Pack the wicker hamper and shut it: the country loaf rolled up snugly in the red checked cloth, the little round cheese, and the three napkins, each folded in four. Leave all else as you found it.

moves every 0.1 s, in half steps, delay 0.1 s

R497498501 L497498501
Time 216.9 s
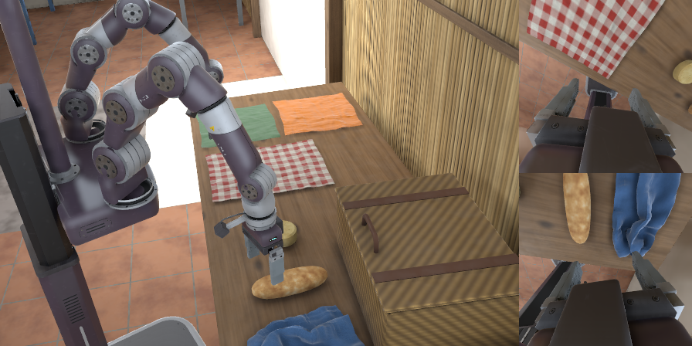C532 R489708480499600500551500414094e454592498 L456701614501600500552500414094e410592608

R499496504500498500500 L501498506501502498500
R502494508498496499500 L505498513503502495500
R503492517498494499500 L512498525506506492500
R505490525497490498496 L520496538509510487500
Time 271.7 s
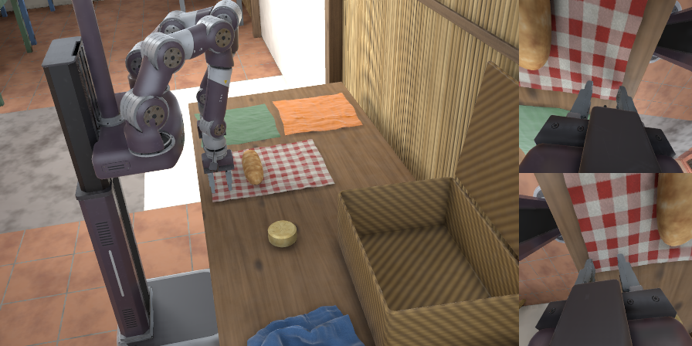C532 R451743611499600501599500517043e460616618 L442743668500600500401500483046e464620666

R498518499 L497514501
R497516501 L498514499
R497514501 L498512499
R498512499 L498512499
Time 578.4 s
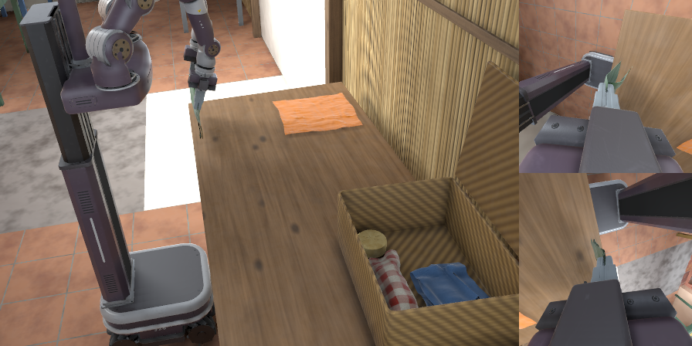C532 R427709694469595495406469483003e428589677 L415707757470595495594531517003e419585751

hold
hold
hold
B502496500
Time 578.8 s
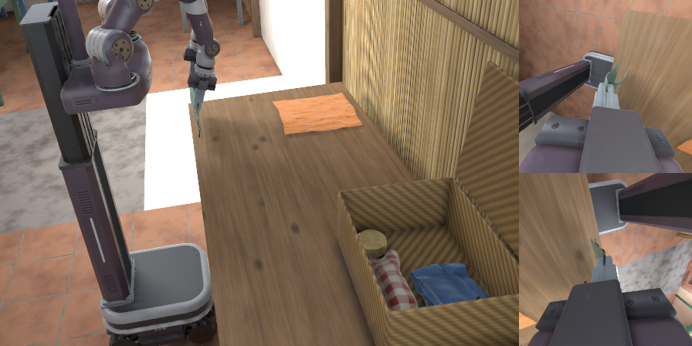C532 R427708694470595495406469483003e428589677 L415707757470595495594531517003e419585751

B504490500
L501498496 B507484500
B510477499
B513471499
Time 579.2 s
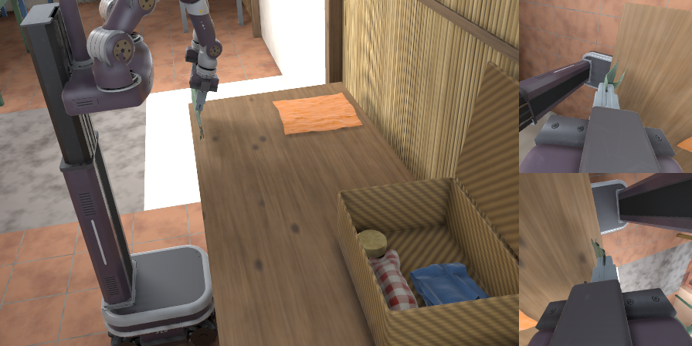C532 R429708689470595495406469483003e430589673 L418707753470595494594531517003e421585747

B516465499
B519459499
B520454499
B522450499
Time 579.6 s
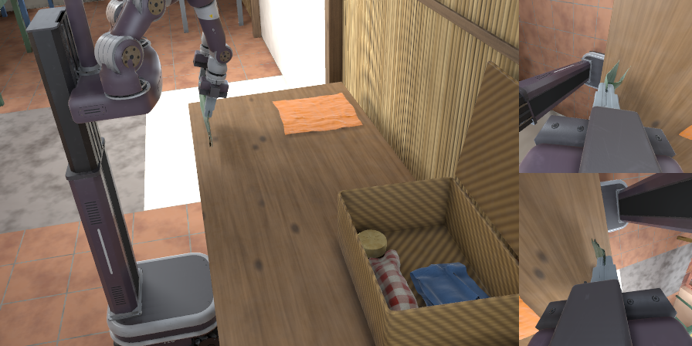C532 R440708675470595495406469484003e439589660 L429707738470595495594531516003e431585734

B524446498
B526442498
B527440498
B528438499
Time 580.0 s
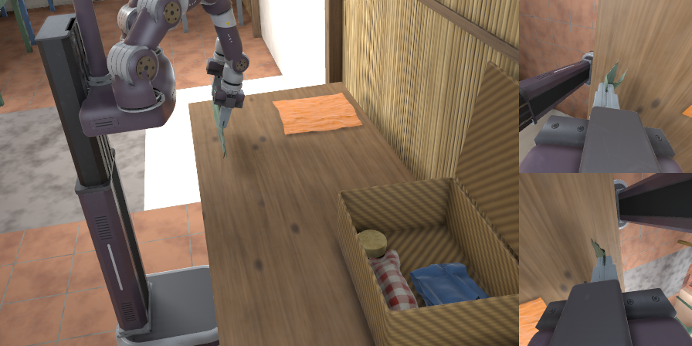C532 R457708649469595495406469484003e457589633 L446707713469595495594531516003e449585707

B529435499
B529434498
B529434498
B529434498
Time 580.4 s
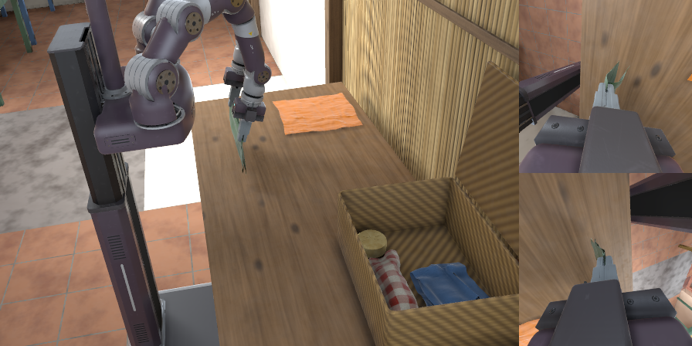C532 R474708623469595495406469485003e475589606 L464707687469595495594531515003e467585681

B529435498
B529436498
B528438498
B526441499
